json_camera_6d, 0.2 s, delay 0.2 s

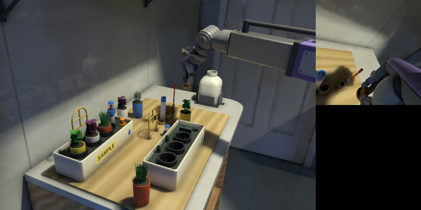R 121 -96 1086, -3 91 41, -32 -40 86, 8, tips 15 36 121, 24 59 122, 6 59 123, -8 28 67, -17 31 58. Camera 519, 3 -91 -41
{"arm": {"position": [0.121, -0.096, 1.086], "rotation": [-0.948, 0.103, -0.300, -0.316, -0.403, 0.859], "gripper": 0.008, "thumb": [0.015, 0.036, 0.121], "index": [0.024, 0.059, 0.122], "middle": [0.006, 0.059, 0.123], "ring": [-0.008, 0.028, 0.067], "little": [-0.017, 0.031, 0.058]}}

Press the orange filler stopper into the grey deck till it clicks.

{"arm": {"position": [0.127, -0.065, 0.986], "rotation": [-0.928, 0.123, -0.351, -0.371, -0.390, 0.843], "gripper": 0.000, "thumb": [0.017, 0.053, 0.114], "index": [0.022, 0.051, 0.120], "middle": [0.006, 0.048, 0.118], "ring": [-0.008, 0.028, 0.064], "little": [-0.016, 0.031, 0.057]}}
